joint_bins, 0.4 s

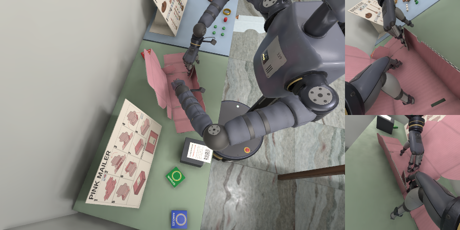R joints 42 73 -77 117 81 -31 -13, 373 -226 33, -15 12 -98, 64 77 0, 68, tips 15 -12 123, 15 97 126, 6 44 74, -10 40 66, -21 39 60. L joints 75 16 -111 86 91 -27 -23, 461 -72 15, 2 -3 -100, -5 100 -3, 96, tips 15 12 122, 21 -106 124, 4 -107 125, -12 -107 122, -28 -104 102. Torso joints 694. Base. Camera 546 470 973, -3 -38 -92, -100 6 1

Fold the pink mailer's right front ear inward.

131 134 136 108 167 122 83 179 128 128 128 128 128 128 128 128 128 128 128 128 128 128 128 128 128 128 128 127 128 129 233 128 128 128 128 128 128 128 128 128 128 128 128 128 128 128 128 128 128 128
